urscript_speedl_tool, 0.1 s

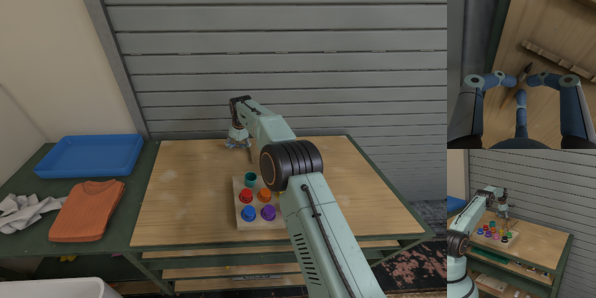R 67 591 658, 1 97 25, -6 25 -97, 19, tips 0 -18 133, 16 9 133, -15 9 133. Base. Camera 622, 0 69 73, 100 0 0

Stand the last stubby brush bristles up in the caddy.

speedl(in_tool([0.000, 0.013, 0.059, 0.00, 0.00, 0.00]), a=5)
rq_move(238)
set_thumb([0.000, 0.009, 0.000])
set_index([0.000, 0.000, 0.000])
set_middle([0.000, 0.000, 0.000])
set_base([0.000, 0.000, 0.00])
